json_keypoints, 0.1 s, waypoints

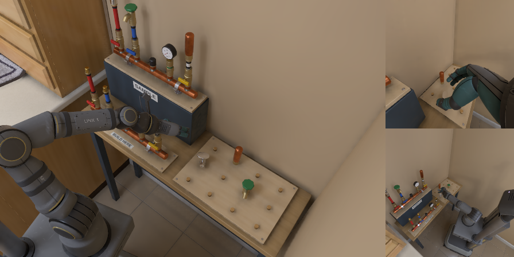R 463 -134 235, 68 -7 -73, -11 -99 -1, 44, tips 13 11 104, 18 68 105, 3 68 105. Base. Camera -172 -410 1105, 58 21 -78, 38 -92 4
{"arm": {"points": [381.3, -125.9, 322.2, 466.7, -102.0, 235.2, 459.8, -165.9, 234.6], "thumb": [12.7, 10.8, 104.2], "index": [17.6, 67.7, 105.2], "middle": [3.3, 67.8, 104.9]}, "base": [0.0, 0.0, 0.000]}

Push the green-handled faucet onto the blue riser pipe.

{"arm": {"points": [367.9, -191.0, 303.3, 452.5, -165.5, 215.9, 447.2, -229.6, 215.8], "thumb": [12.8, 10.7, 104.2], "index": [17.6, 67.8, 105.2], "middle": [3.4, 67.9, 104.9]}}
